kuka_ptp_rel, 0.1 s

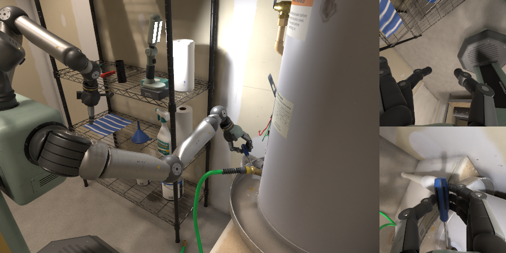R joints 52 23 -16 59 3 -85 48, 781 -484 687, 35 -47 -81, 49 -65 59, 18, tips 0 -19 144, 23 16 146, 0 17 146, -23 17 146. L joints 149 10 -116 122 -71 46 -116, 383 107 865, 1 31 -95, -55 -79 -27, 45, tips 0 33 145, 23 -103 129, 0 -30 146, -23 -101 131. Torso joints 459. Camera -195 -815 1355, 73 49 -48, 55 -83 0

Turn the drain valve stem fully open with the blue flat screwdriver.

R: PTP_REL {A1 3.26, A2 -1.19, A3 2.66, A4 -5.33, A5 -1.01, A6 -0.90, A7 -1.27}
R: GRIP(3.1)
L: GRIP(45.4)
